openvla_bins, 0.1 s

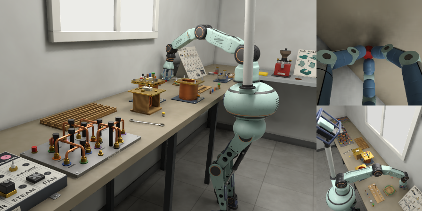R 67 -218 2317, -16 93 33, 2 33 -94, 11, tips 0 -14 145, 10 6 145, -12 7 145. Base. Camera 1306, 5 -96 -28

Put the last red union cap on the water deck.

131 129 127 125 130 122 0 128 128 128 129 128 128 128 128 128 128 128 128
